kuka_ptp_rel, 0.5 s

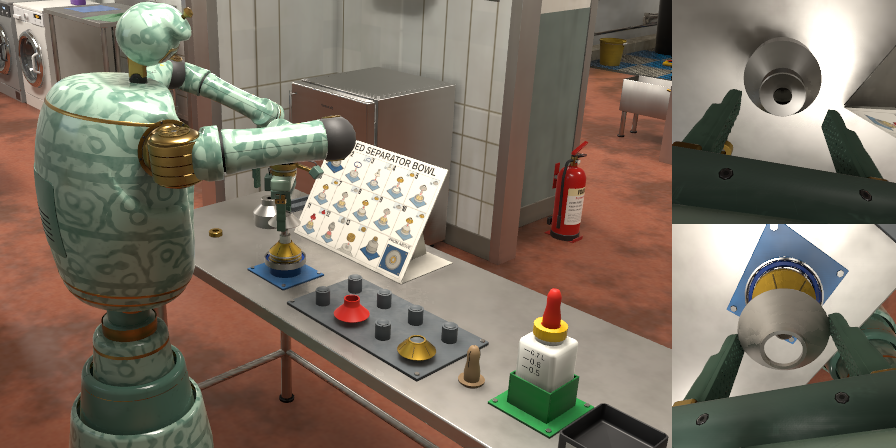R joints 101 17 -105 109 116 -89 -28, 392 -28 137, 0 1 -100, -56 -83 0, 79. L joints 105 49 -117 96 116 -80 97, 501 291 107, 1 0 -100, 49 -87 0, 75. Torso joints 332. Base. Camera -401 -1679 873, 46 80 -38, 87 -49 1

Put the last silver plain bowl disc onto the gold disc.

R: PTP_REL {A1 -8.28, A2 -1.37, A3 -3.02, A4 -4.35, A5 -9.48, A6 3.75, A7 -1.53}
R: GRIP(96.9)
L: PTP_REL {A1 0.01, A2 0.06, A3 0.00, A4 0.07, A5 -0.03, A6 0.01, A7 0.01}
